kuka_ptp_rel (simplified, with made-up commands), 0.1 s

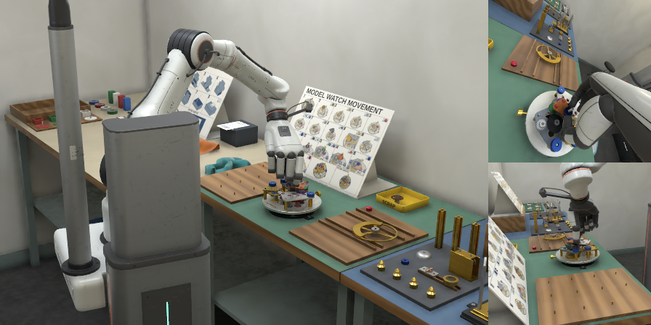R joints 60 35 87 -60 102 107, 223 -524 81, -1 0 -100, -99 16 1, 11, tips 24 43 155, 25 90 157, 9 62 106, -14 57 94, -30 56 84. Torso joints 519. Base. Camera -1591 372 872, 87 -36 -34, -38 -92 0

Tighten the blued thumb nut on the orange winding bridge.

GRIP(4.5)
